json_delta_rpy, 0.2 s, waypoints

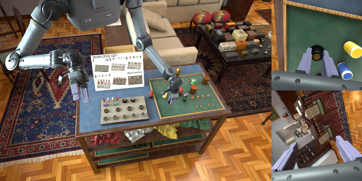R 525 -291 1356, 85 -22 -47, -37 38 -85, 94. L 483 337 896, 0 0 -100, -94 35 0, 27. Base. Camera 1114 -352 2030, -57 34 -75, 50 86 0

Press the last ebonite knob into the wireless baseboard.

{"right": {"position": {"x": 0.1, "y": -0.1, "z": 0.2}}, "left": {"position": {"x": -0.4, "y": -0.6, "z": 2.4}, "rotation": {"roll": -0.1, "pitch": 0.2, "yaw": 0.0}, "grip": 0.22}, "base": {"forward": 0.2, "left": -0.1, "turn_left": 0.0}}
